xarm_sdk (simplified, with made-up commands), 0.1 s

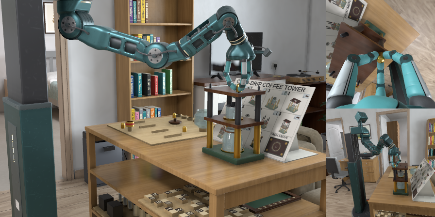R 489 -439 1100, 0 2 -100, -100 -5 -1, 14, tips 0 -15 151, 13 8 151, -13 8 151. Base. Camera -503 -1444 1273, 55 82 -18, 83 -56 -1
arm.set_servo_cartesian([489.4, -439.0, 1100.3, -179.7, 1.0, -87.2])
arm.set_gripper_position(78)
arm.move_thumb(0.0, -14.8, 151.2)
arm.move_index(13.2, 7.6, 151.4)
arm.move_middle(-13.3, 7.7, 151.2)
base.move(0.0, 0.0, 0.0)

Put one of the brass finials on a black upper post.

arm.set_servo_cartesian([489.5, -439.2, 1096.1, -179.7, 0.9, -87.2])
arm.set_gripper_position(0)
arm.move_thumb(0.0, -1.1, 144.0)
arm.move_index(-4.8, -4.4, 139.4)
arm.move_middle(4.7, -3.3, 140.2)
